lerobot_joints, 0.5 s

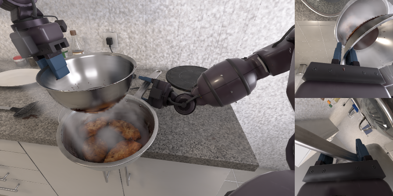R joints 69 92 -93 122 -71 -47 -81, 599 -326 1040, 89 45 7, -21 54 -82, 62. L joints 111 31 -74 77 -65 91 -160, 604 -85 1172, -18 -13 -97, -76 -61 22, 15. Torso joints 216. Camera 191 -53 1342, 65 -49 -58, -60 -80 0
{"right_j1.pos": 68.7, "right_j2.pos": 92.2, "right_j3.pos": -93.3, "right_j4.pos": 122.4, "right_j5.pos": -71.3, "right_j6.pos": -46.5, "right_j7.pos": -81.4, "right_grip.pos": 66, "left_j1.pos": 110.9, "left_j2.pos": 30.9, "left_j3.pos": -73.8, "left_j4.pos": 77.0, "left_j5.pos": -65.3, "left_j6.pos": 91.1, "left_j7.pos": -160.3, "left_grip.pos": 16, "t1.pos": 215.9}

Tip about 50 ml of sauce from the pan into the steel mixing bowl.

{"right_j1.pos": 68.6, "right_j2.pos": 92.4, "right_j3.pos": -92.9, "right_j4.pos": 122.8, "right_j5.pos": -70.4, "right_j6.pos": -46.6, "right_j7.pos": -77.2, "right_grip.pos": 56, "left_j1.pos": 110.7, "left_j2.pos": 31.0, "left_j3.pos": -73.6, "left_j4.pos": 77.1, "left_j5.pos": -65.0, "left_j6.pos": 91.0, "left_j7.pos": -160.4, "left_grip.pos": 0, "t1.pos": 216.8}
